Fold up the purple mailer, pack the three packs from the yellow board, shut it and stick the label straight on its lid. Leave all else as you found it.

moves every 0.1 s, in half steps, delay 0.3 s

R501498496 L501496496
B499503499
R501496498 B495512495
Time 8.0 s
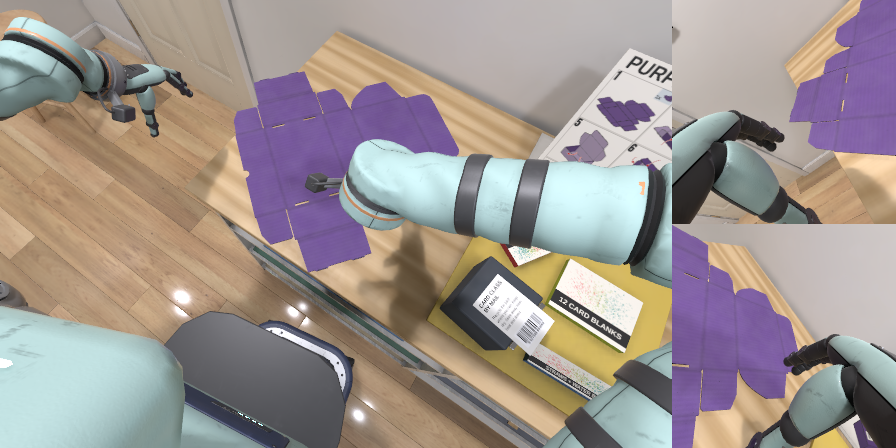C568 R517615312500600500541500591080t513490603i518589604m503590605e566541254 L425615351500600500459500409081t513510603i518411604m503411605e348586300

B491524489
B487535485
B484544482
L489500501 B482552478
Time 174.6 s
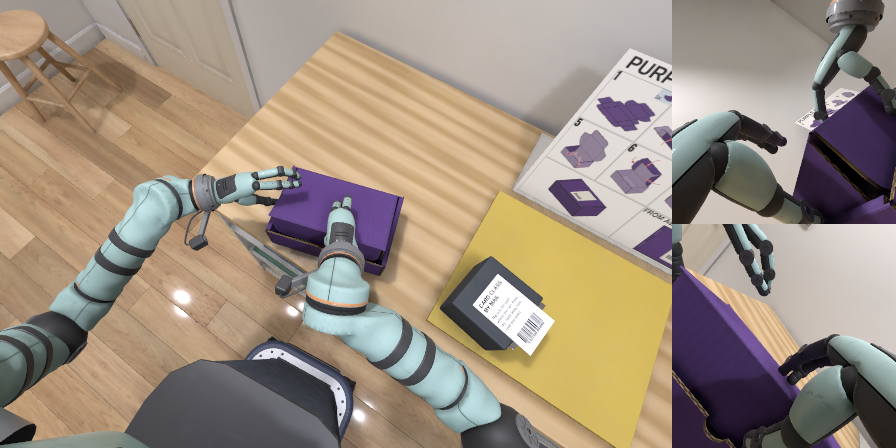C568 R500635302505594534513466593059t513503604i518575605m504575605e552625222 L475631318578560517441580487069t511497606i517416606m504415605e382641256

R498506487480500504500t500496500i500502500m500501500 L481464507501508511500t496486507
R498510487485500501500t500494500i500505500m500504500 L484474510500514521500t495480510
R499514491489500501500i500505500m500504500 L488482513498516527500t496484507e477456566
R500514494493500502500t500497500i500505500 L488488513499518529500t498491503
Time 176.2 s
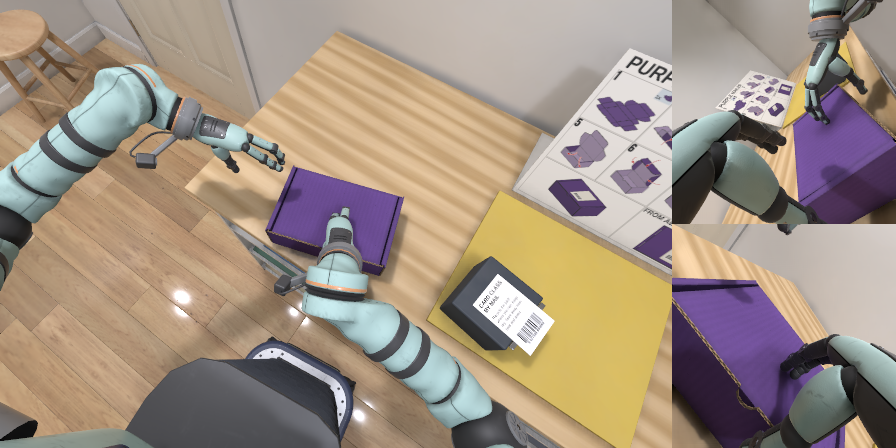C568 R500641298502599515514485598072t513497604i518581605m504583605e549626223 L464622327534594495407534513079t513507604i517416606m504415605e372610292

R506480495496490501500t500510500i500492500m500490501
R513460492494480500500t499513500i500488500m500488500
R521456488492470498500t499513500i500488500m500489500
R528466484490458497500t500512500i500488500m500488500
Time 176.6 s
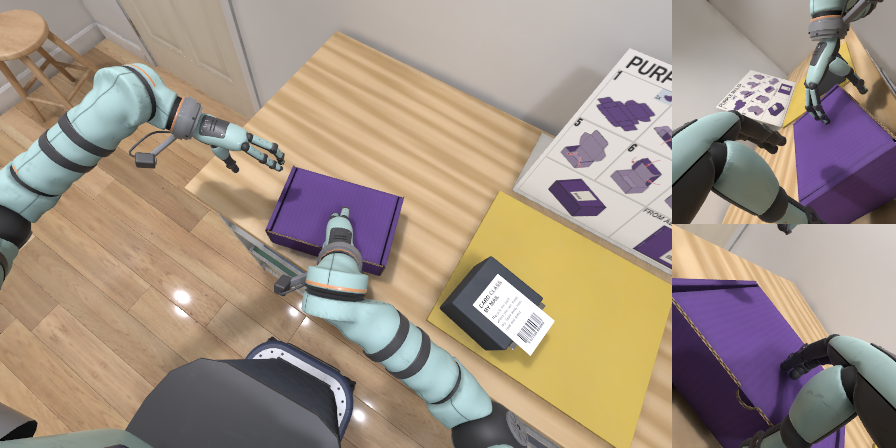C568 R500641298502599515513485598071t513498604i518580605m503582605e550626223 L464622327534594495407534513079t513507604i517416606m504415605e372609292

R535476482488450498500t500511500i500489500m500488500
R539484483486444498500t500504500i500497500m500499500 L501498496
R539486483486442498500t501516497i499490498m500495498
R540486481489442496500t500501500i500497500m500497500
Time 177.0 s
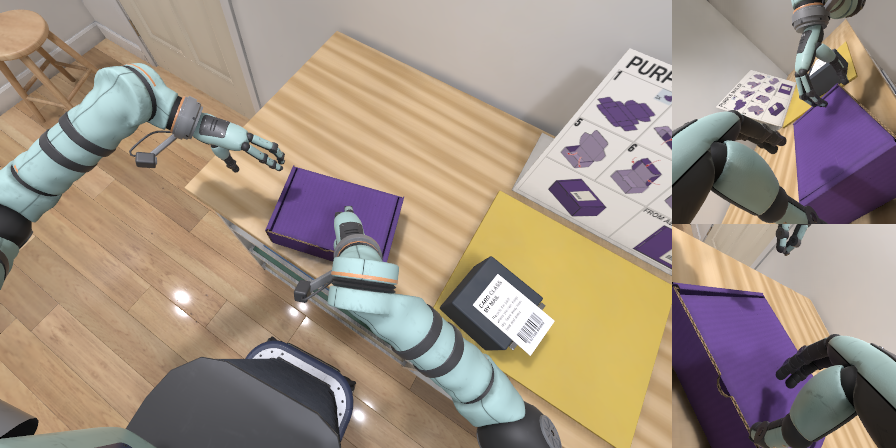C568 R504633296501600509490491599043t513512604i518567605m503568606e558619223 L464622327534594495407534513079t513507604i517416606m504415605e372609292

R538488481489442494500t500505499i500494499m500496499
R538488481488440492500t501515495i500488497m500492498
R538486481490440491500t500501500i500499500m500499500e515472507
R536486480491442489500t500495501i500505501e508476509
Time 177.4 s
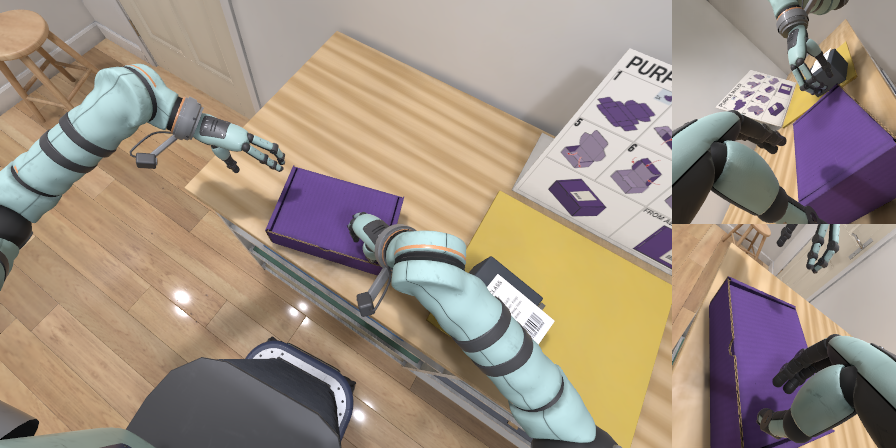C568 R512631292502600500449501586022t513524603i517557605m503561605e569609219 L464622327534594495407534513079t513507604i517416606m504415605e372610292

R536488480492442487500
R536488480494442487500i500505501
R536488478495442488500t500497501
R536486478495442488500
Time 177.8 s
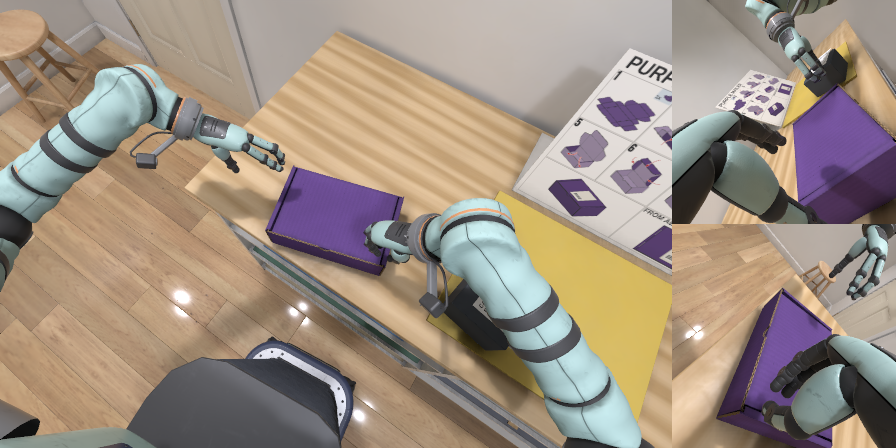C568 R521628288511599495417512555016t513527603i518554604m503558605e573602220 L464622327534594495407534513079t513507604i517416606m504415605e372610292

R536488478498442487500
R536488478500442485500
R537488476500442485500
R537488476502442486500e506486500
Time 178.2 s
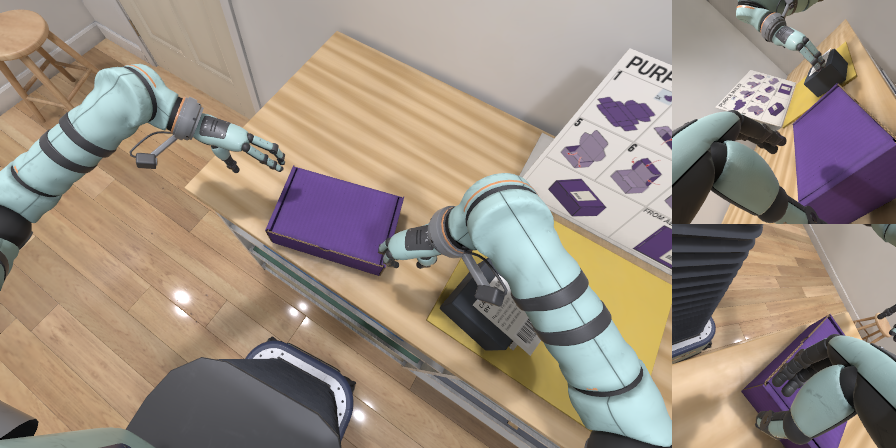C568 R529626283521598499403521512026t513520604i518559605m503559605e575595222 L464622327534594495407534513079t513507604i517416606m504415605e372610292

R540490475504442487500e508490494
R542492473504442487500e511490487
R545494472506442487500
R547498471508442488500
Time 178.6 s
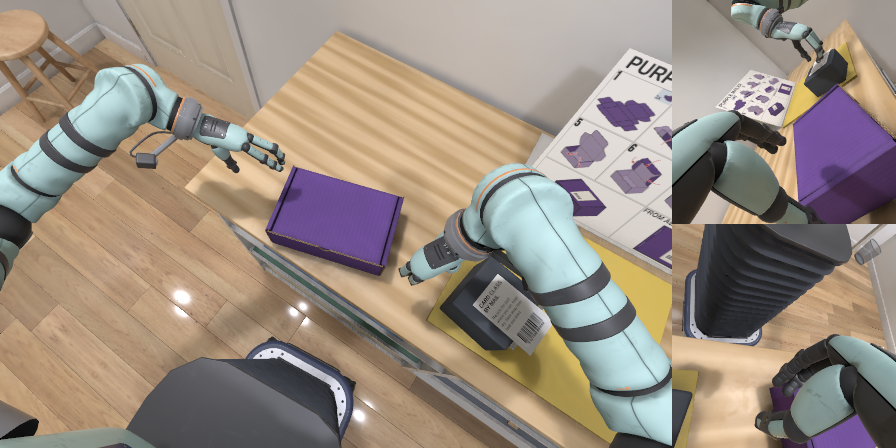C568 R538624279529595512410532470026t513520605i518559605m503559605e577591221 L464623327534594495407534513079t513507604i517416606m504415605e372610292

R550500470509442490500
R551500470509442490500e521496454
R553500471511442493500e520492450
R553500471513442494500e518500443 L501496498
